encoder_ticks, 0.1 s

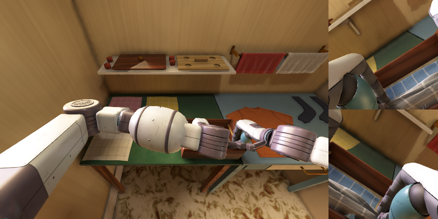R joints 19 85 -23 139 27 -56 69, 506 -346 148, 9 0 -100, 100 0 9, 0, tips 19 42 154, 26 61 154, 6 60 155. L joints 88 13 -93 123 25 -107 100, 514 -161 149, 10 0 -100, -100 0 -10, 0, tips 20 -44 152, 27 -59 154, 7 -53 150. Torso joints 495. Base. Head 0 46. Camera 187 0 683, 70 0 -72, 0 -100 0
2263,3018,1783,3633,2357,1407,2838,0,19,42,154,26,61,154,6,60,155,3046,2200,990,3443,2329,835,3191,0,20,-44,152,27,-59,154,7,-53,150,495,0,0,2048,2047,2568

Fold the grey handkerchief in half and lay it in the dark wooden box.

2260,3001,1776,3623,2343,1407,2830,0,25,72,143,29,43,146,7,51,149,3039,2204,983,3436,2317,846,3190,0,24,-62,145,28,-44,147,6,-52,150,495,0,0,2048,2047,2568
